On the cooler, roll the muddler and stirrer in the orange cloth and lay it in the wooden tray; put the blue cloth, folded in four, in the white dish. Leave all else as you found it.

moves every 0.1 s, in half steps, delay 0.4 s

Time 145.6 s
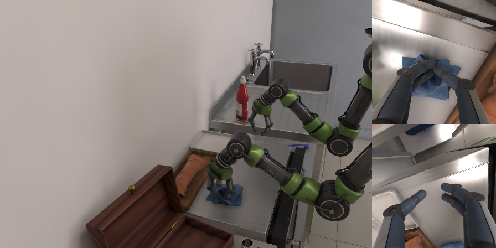C528 R577700603496600498579502439028t500476646i512522646m488522646e656695563 L522711499504600499402504522000t500508645i512494648m488493646e610690463

L499510493500498500500
L500506494
hold
hold
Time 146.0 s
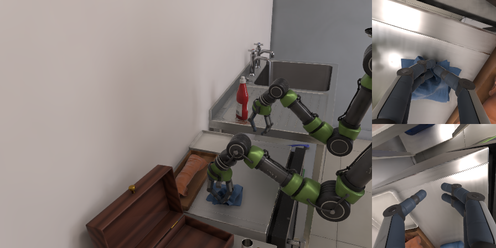C528 R577700603496600498579502439028t500476646i512522646m488522646e656695563 L522712498504600499402504522000t500508645i512494648m488493646e610690462

hold
L502502499500502500500t500492496i500508495m500505497
Lt500505499i500495498m500494499
Lt500519501i500483499m500482501
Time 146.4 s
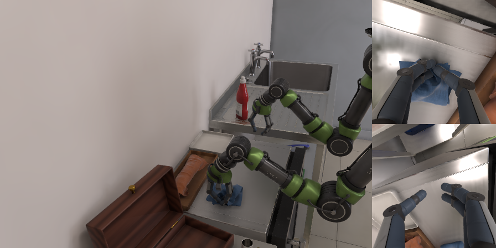C528 R577700603496600498579502439028t500476646i512522646m488522646e656695563 L522714497504600499402504521000t500508645i512494648m488493646e610690462

Lt500523501i500482499m500479501
Lt500523501i500479500m500478501
L502500499t500518500i500487500m500483500
Lt500514500m500492500
Lm500499500
Lt500505500i500501500m500501500
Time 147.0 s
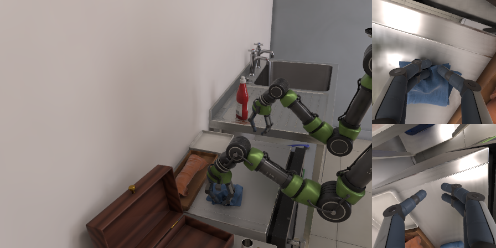C528 R577700603496600498579502439028t500476646i512522646m488522646e656695563 L522714497504600499402504522013t500516645i512487646m488485646e610690462

Lt500493500i500505500m500504500
Lt500484498i500510498m500509498
Lt500477495i500514496m500514497
Lt500483496i500512497
